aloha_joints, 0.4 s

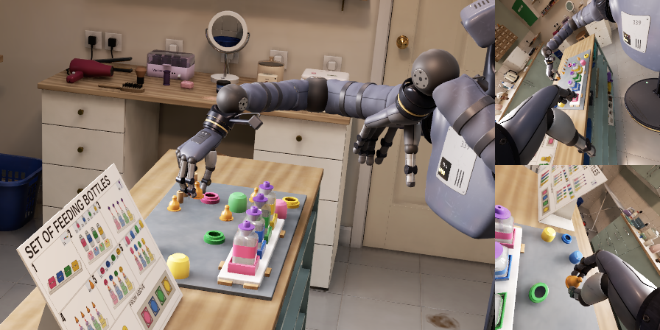R joints 77 61 -74 96 80 -58 8, 598 -287 129, 0 0 -100, 89 46 0, 18, tips 15 30 124, 23 63 125, 6 62 125, -10 41 58, -21 40 53. L joints 95 64 -55 115 127 -90 -21, 370 200 342, 0 0 -100, -9 100 0, 96, tips 15 12 123, 21 -106 124, 4 -106 125, -13 -107 122, -28 -104 102. Torso joints 661. Camera 1022 1429 784, -29 -91 -32, -96 28 7
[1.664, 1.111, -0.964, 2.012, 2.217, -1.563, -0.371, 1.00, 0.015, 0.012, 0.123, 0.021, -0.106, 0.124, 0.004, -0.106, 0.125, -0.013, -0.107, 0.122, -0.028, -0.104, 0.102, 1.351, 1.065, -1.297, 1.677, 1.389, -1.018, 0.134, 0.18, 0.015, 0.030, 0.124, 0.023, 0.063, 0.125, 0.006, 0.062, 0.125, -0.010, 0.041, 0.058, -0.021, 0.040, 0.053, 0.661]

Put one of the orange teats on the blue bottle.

[1.662, 1.112, -0.964, 2.014, 2.216, -1.562, -0.372, 1.00, 0.015, 0.012, 0.123, 0.021, -0.106, 0.124, 0.004, -0.106, 0.125, -0.013, -0.107, 0.122, -0.028, -0.104, 0.102, 1.401, 1.054, -1.321, 1.993, 1.229, -1.125, 0.522, 0.02, 0.016, 0.041, 0.121, 0.023, 0.058, 0.123, 0.006, 0.055, 0.122, -0.011, 0.042, 0.057, -0.021, 0.040, 0.052, 0.662]
